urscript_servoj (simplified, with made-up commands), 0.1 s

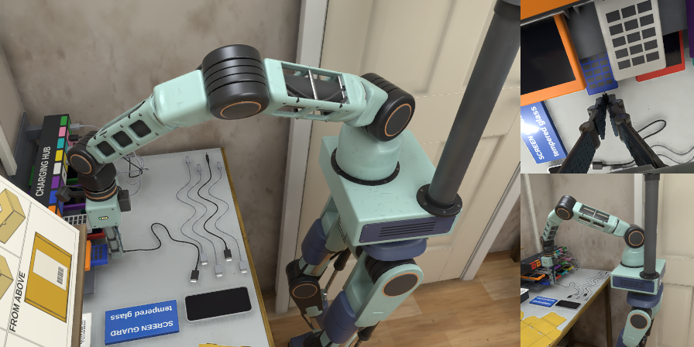R joints -26 61 -40 87 46 50 -32, 590 6 55, 0 0 -100, 4 -100 0, 7. Torso joints 434. Base. Camera 416 746 929, -15 -73 -67, -98 17 3
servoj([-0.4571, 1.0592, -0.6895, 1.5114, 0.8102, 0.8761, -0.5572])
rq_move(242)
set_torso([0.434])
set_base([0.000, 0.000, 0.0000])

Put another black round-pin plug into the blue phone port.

servoj([-0.4512, 1.0718, -0.6890, 1.4827, 0.8116, 0.8769, -0.5479])
rq_move(255)
set_base([0.000, 0.000, 0.0001])
